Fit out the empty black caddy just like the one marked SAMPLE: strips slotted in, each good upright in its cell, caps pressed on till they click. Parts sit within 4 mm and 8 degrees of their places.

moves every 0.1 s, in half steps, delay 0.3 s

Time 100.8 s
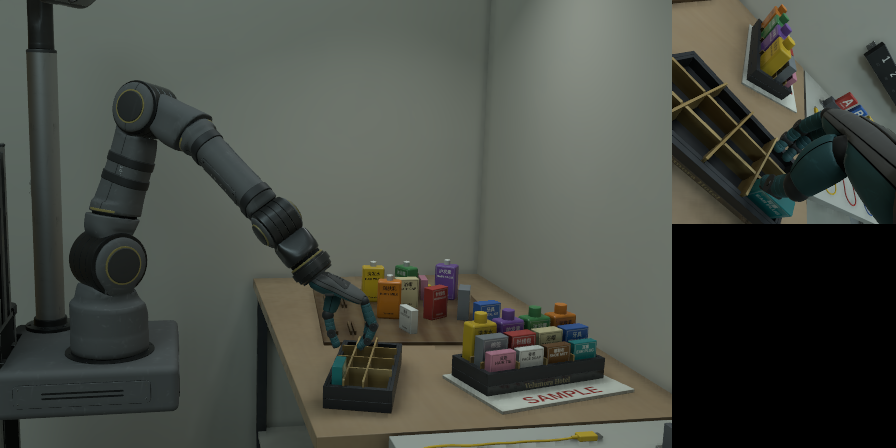C508 R510591562504600496599495488027t512520605i518560605m503559605e422505596

R552494620510476501500e526516541
R551496618510476501500
R549498618510476501500
R549500616510478503500
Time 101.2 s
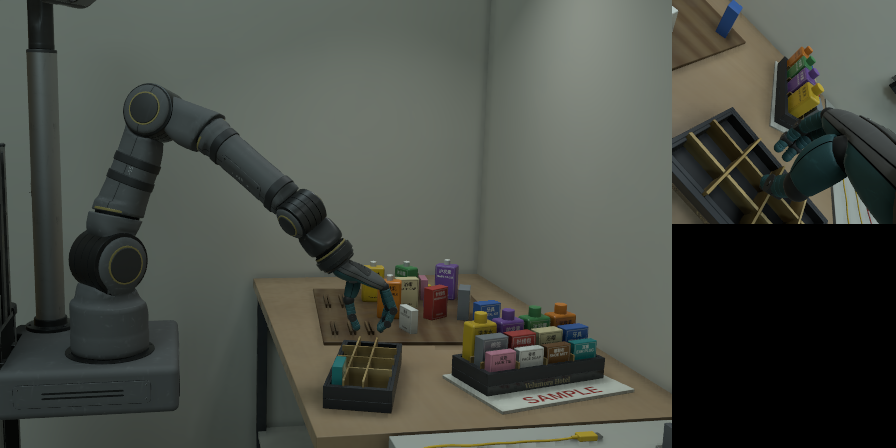C508 R518590582504600502600496501027t512520605i518560605m503559605e426507602

R547500618510478503500
R546502621508476503500
R546502621510476503500
R545504619510476503500e540538541
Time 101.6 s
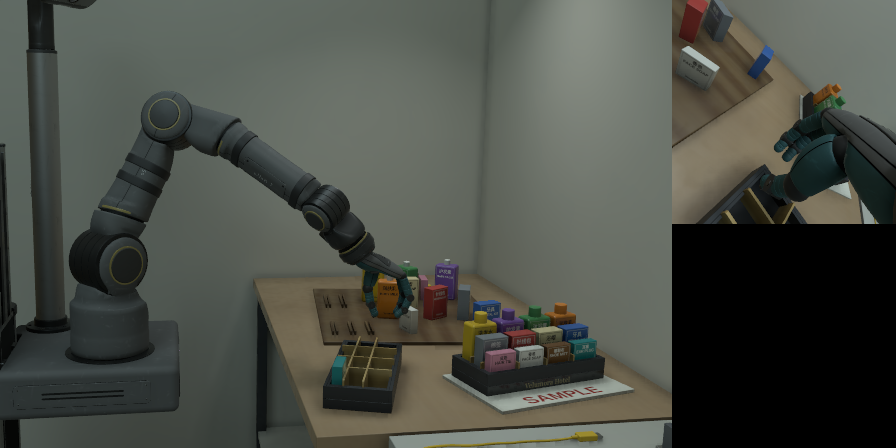C508 R526589600502600507599497513027t512520605i518560605m503559605e430510607

R543506613510478503500
R538508608508478503500
R533512592507482503500
R527516577507484503500
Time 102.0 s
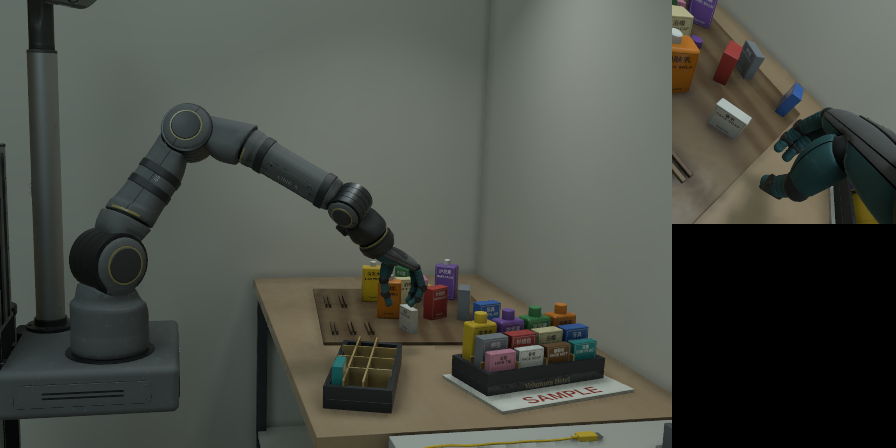C508 R533590621499599512596498527027t512520605i518560605m503559605e436515613

R520516552504488501500
R510510529
hold
hold
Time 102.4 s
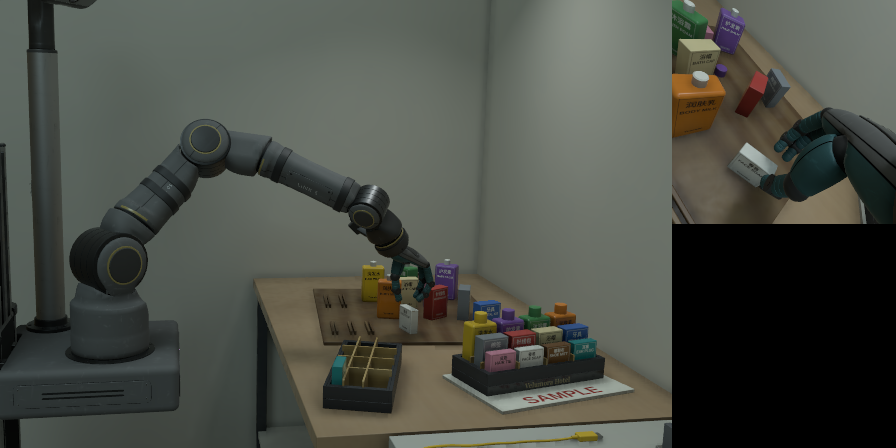C508 R539593638495599516593499538027t512520605i518560605m503559605e444523619

hold
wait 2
R500498498
R499498496
hold
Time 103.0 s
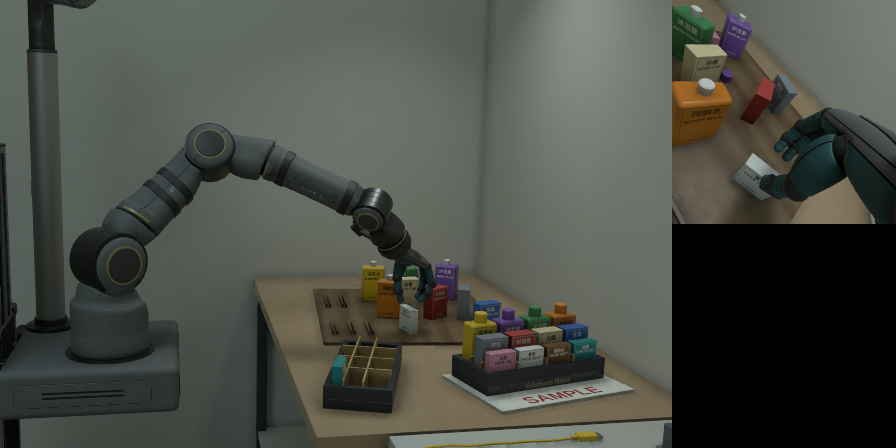C508 R539593639495599516592498539027t512520605i518560605m503559605e444524619

hold
R500498498
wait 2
R500508500502502500500
R500518500
R500526498
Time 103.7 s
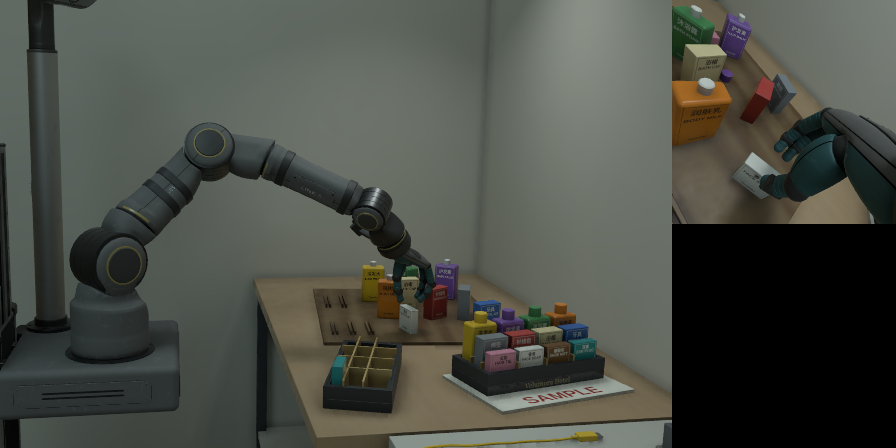C508 R539593639495599516592498539027t512520605i518560605m503559605e444523619

R502526498
R502524498
R500522498
R500516498
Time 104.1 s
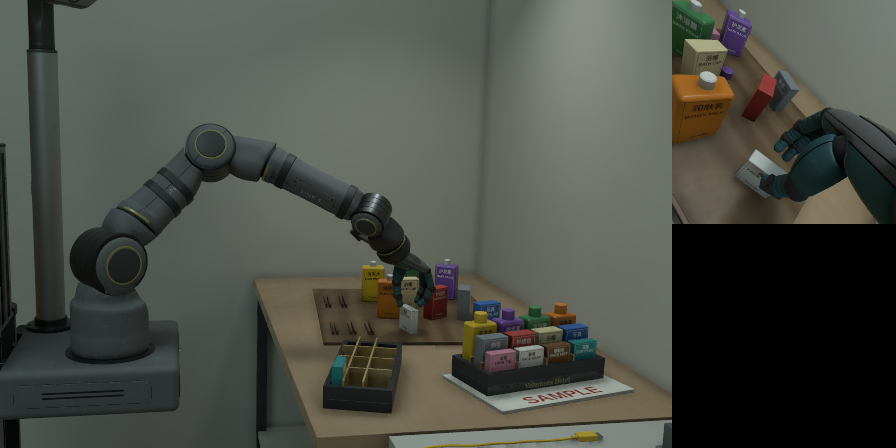C508 R539596639495598517592498538027t512520605i518560605m503559605e445524619

hold
hold
hold
Rt501503500i500499500m500497500
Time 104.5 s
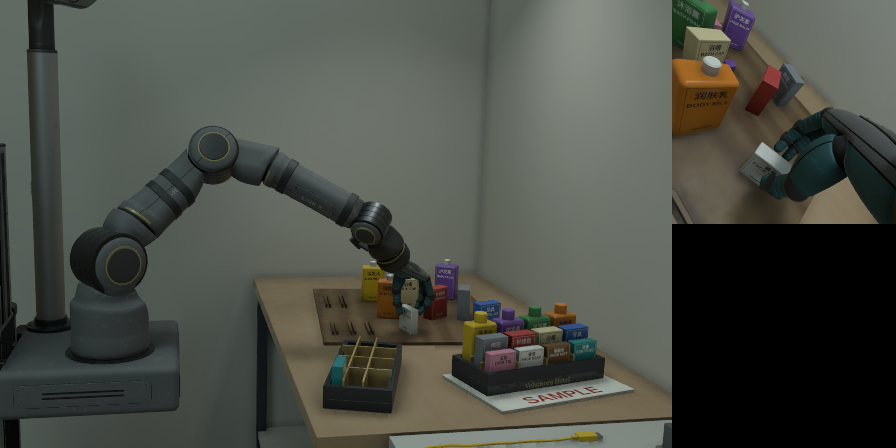C508 R539600639495598517592498538027t512520605i518560605m503559605e446525619

Rt501505500i500496500m500495500
Rt500505500m500495500
Rt500505500i500496500m500495500
Rt500504500i500496500m500495500
Rt500504500m500495500
Rt500500499i500496501m500499500
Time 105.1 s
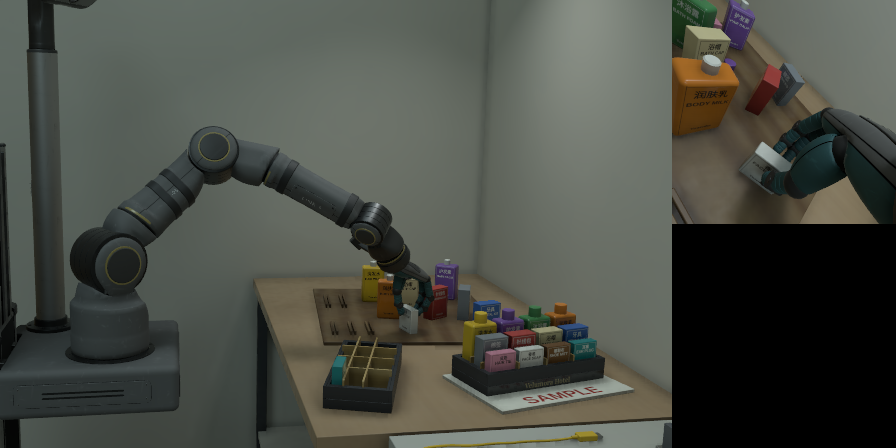C508 R539600639495598517592498538020t513524605i518557605m503555605e446525619

Ri500496500
Ri500495500
Rt500505499i499499499m500497499
Rt501511498i499497498m500496498
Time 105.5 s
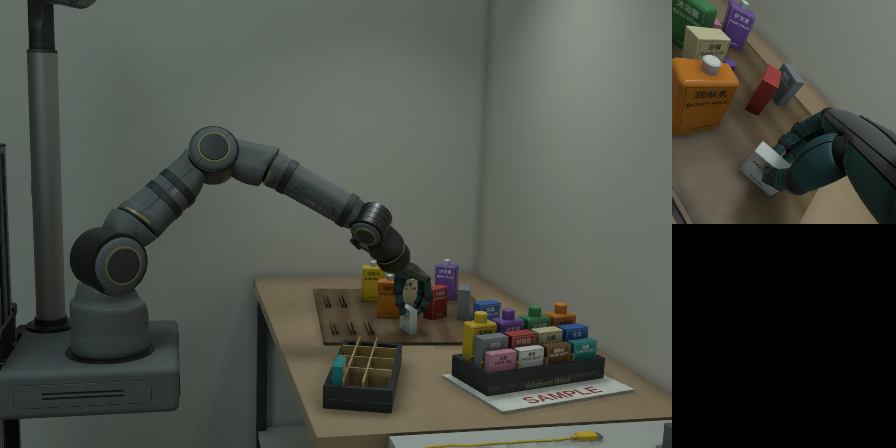C508 R539600639495598517592498538014t513525605i518553606m503552606e446525619

hold
R500496500i500496499
R500484498i500495499
R499468496500502500500t500508498
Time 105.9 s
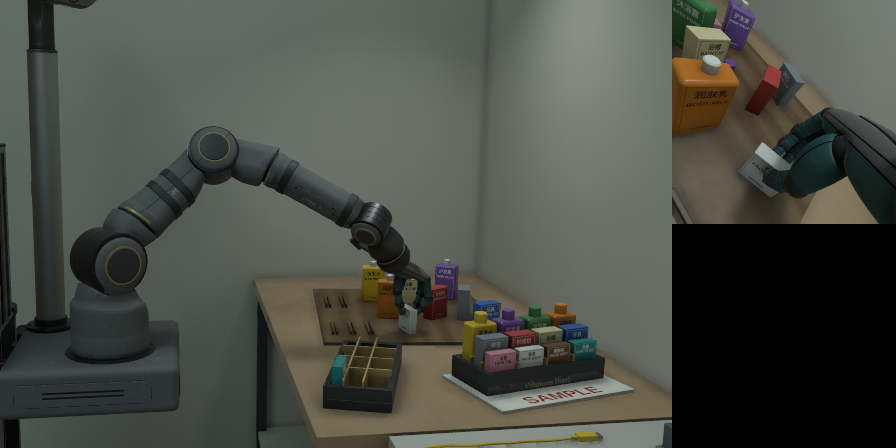C508 R539600639495598517592498538012t513527604i518552605m503551605e446525619

R496450484500504500500m501496499
R490438469500508500500
R478434445500514500500e462462487
R469436422500520500500
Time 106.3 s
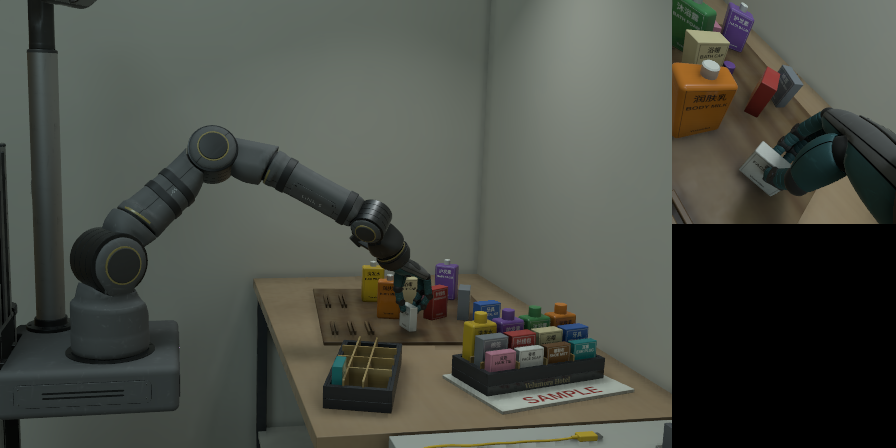C508 R539597639495598517593498538012t513527604i518552605m503551605e445524619

R457448401500526500500
R452458388500528500500
R447470382500530502500
R444478381500530502500
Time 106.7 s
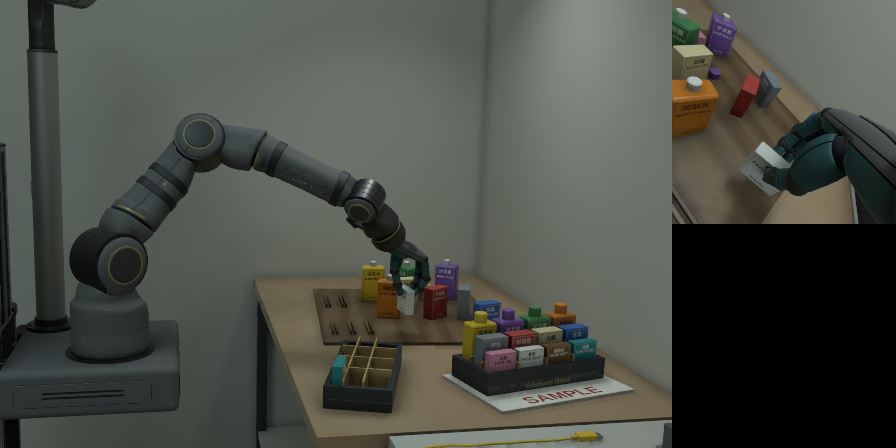C508 R536586629497598517596498529012t513527604i518552605m504551606e437516615

R442488381500528502500
R440494381500528500500e446468447
R438502382498528500500
R437508386498530500500
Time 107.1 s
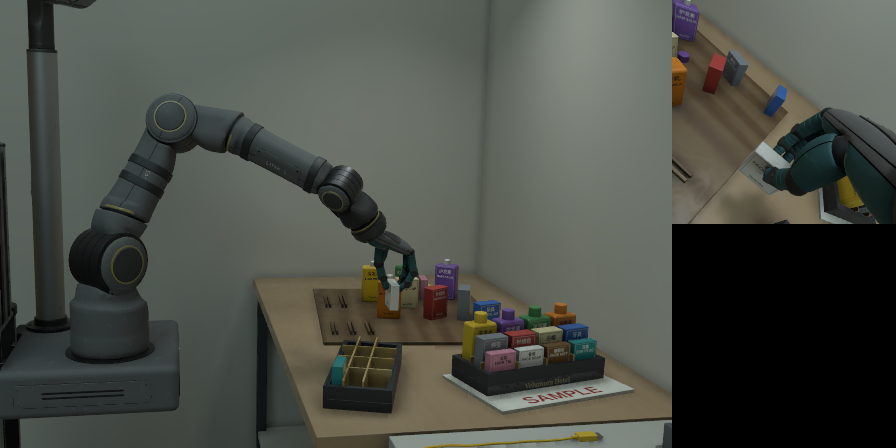C508 R528581612500598518599498515012t513527604i518552605m504551606e430510609

R438516394498528502500
R444524405500524502500
R455534428500518502500
R468538448500512500500
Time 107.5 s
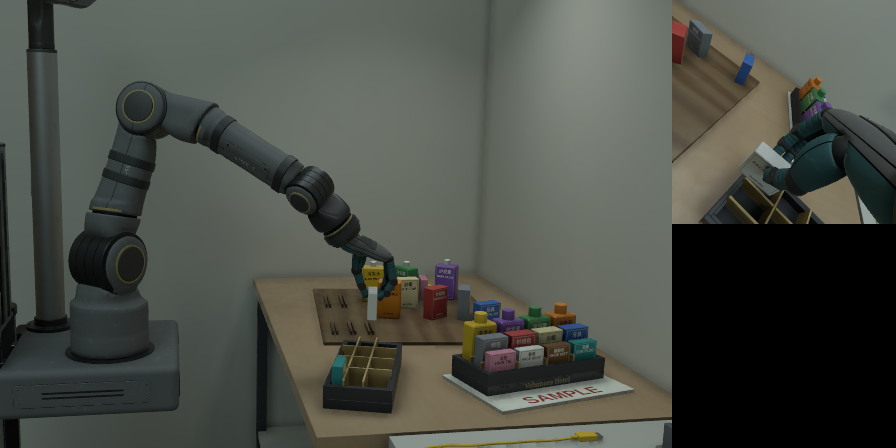C508 R516581590504598518600497495012t513527604i518552605m504551606e417504595

R482530472498508500500
hold
R499504496
hold
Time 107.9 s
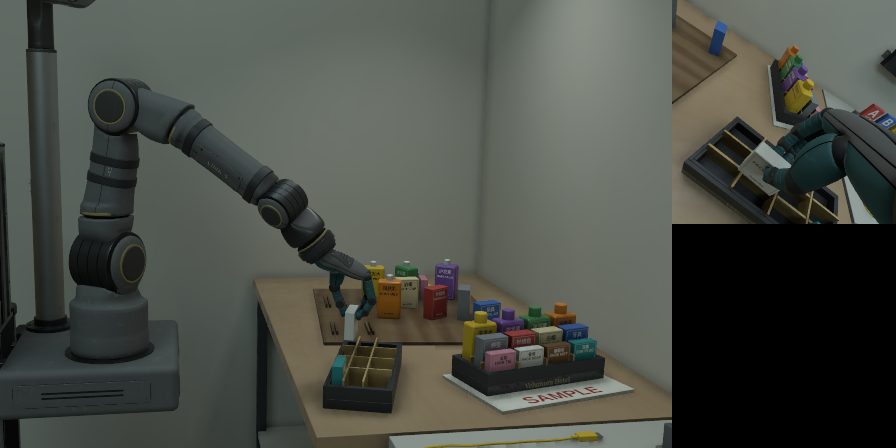C508 R508586577505598518599498485012t513527604i518552605m504551606e414503588

hold
R502502502498494498500
R502506502497488496500
R502510502
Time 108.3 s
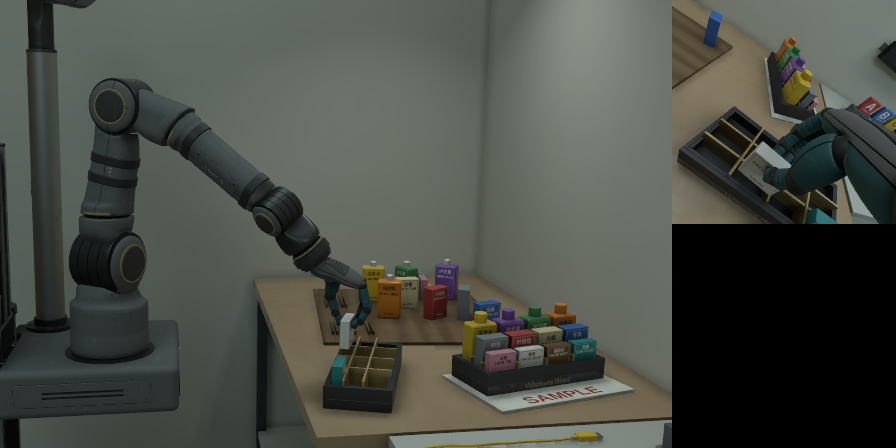C508 R508588576505598517599498484012t513527604i518552605m504551606e414503588

R502512500498494498500
R502514500
R504518497
R504522499
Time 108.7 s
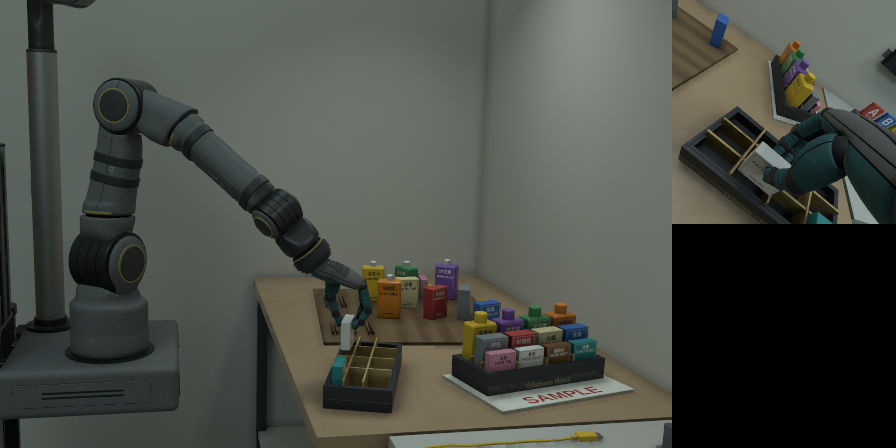C508 R508589577506599516599496489012t513527604i518552605m504551606e416503592

R502522500
R500516500
hold
hold
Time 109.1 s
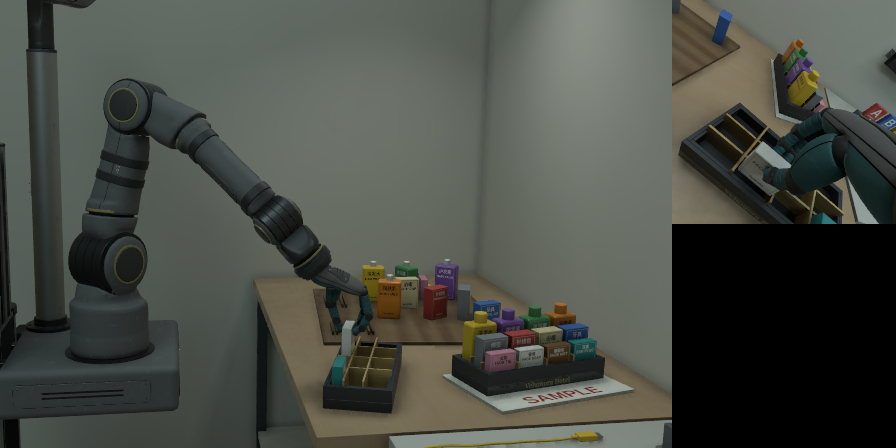C508 R508592577506599515599496489012t513527604i518552605m504551606e420504595

hold
hold
hold
hold
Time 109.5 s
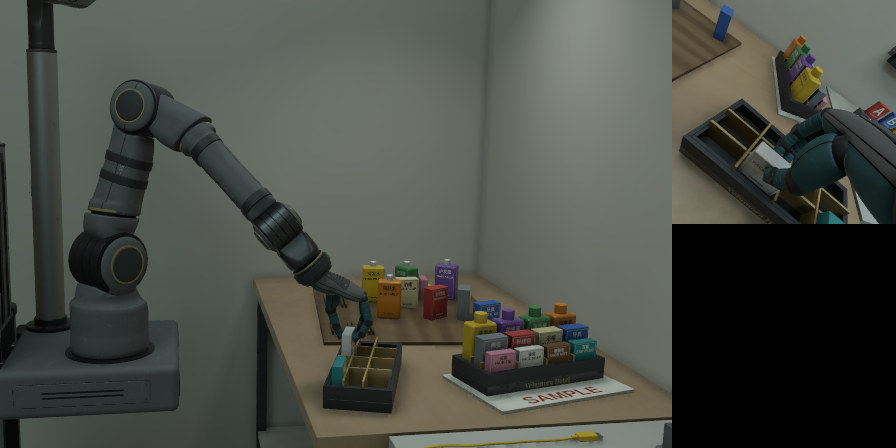C508 R508593577506599515599496489012t513527604i518552605m504551606e420504596

R502500500
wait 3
R500508500
R500516500
R500524500
R502524500
R502516500
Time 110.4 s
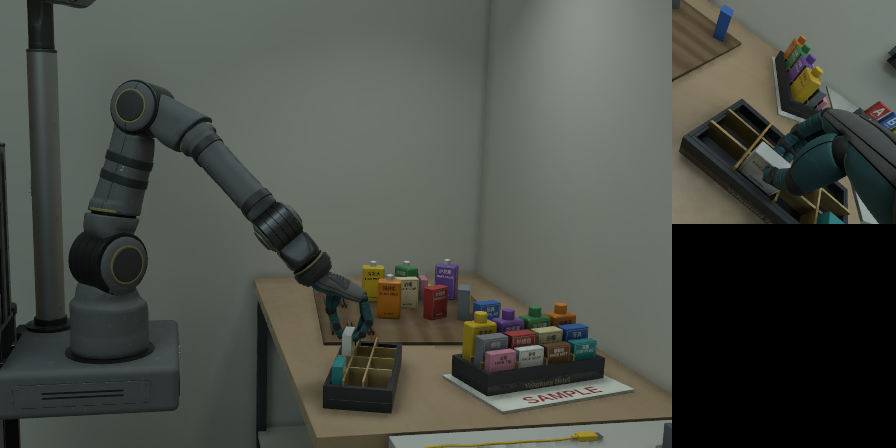C508 R508594577506599515599496489012t513527604i518552605m504551606e421504596

hold
hold
hold
R500502500t500504499i500498499m500498499
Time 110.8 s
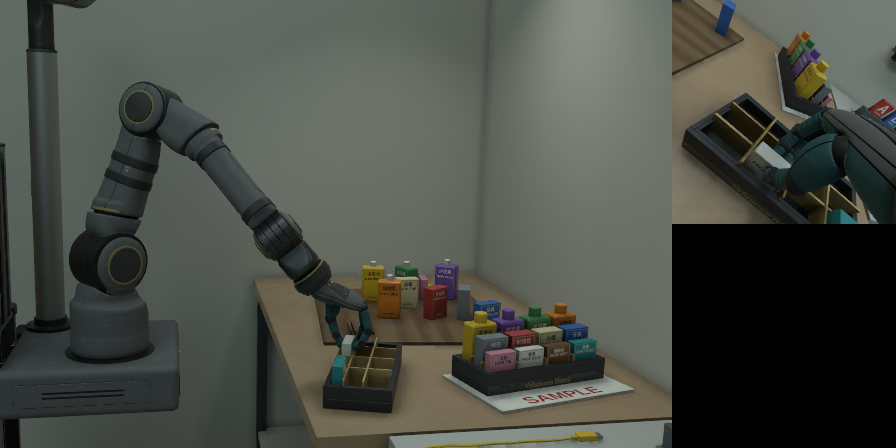C508 R508598577506599515599496489012t513527604i518552605m504551606e424505598

Rt500499500i500499500m500499500
Ri500501500m500501500
Rt500498500i500502500m500502500
Rt500498500i500503500m500503500
Rt500497500i500503500m500503500
